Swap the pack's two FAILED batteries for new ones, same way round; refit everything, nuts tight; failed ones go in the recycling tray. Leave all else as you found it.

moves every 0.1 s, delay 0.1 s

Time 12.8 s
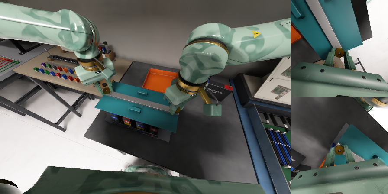C553 R528580296500600500410500457039e599513291 L458579319500600500413500451039e394507290 E504553

R500500499500553500500 L500499500499549500500
R500500499500553500500e501512503 L501499500500549500500
R499500499500553500500 L500499500500549500500
R500500500500552500500 L500499500500549500500
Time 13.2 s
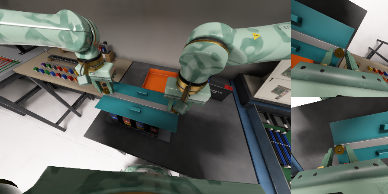C553 R528580296500600499406500533039e600517292 L458580319500600500402500521039e393513292 E504553

R500500500500553500500 L500500500500549500500
R500499500501553500500 L500500499500549500500
R500500499500552500500 L500500500500549500500
R500500499500552500500 L500499500500548500500
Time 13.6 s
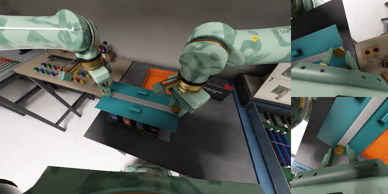C553 R528580296500600500457500590039e600521293 L458579319500600500442500581039e391519293 E504553

R500500499500552500500 L500499500500548500500
R500499499500553500500 L500500499500549500500
R500500499500553500500 L500500499500549501500
R500500500500552500500 L500500500500548501500
